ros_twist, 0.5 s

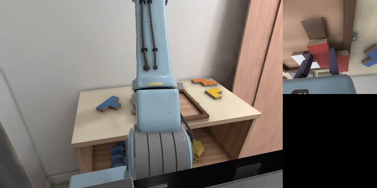R 500 -98 60, -1 0 -100, -5 100 0, 43. Base. Camera -165 83 486, 85 -19 -49, -22 -98 0

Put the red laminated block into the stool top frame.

twist: {linear: {x: 0.007, y: -0.008, z: -0.005}, angular: {x: 0.00, y: 0.00, z: -0.05}}
gripper: {position: 0.030}
cmd_vel: {linear: {x: 0.000, y: 0.000}, angular: {z: 0.000}}
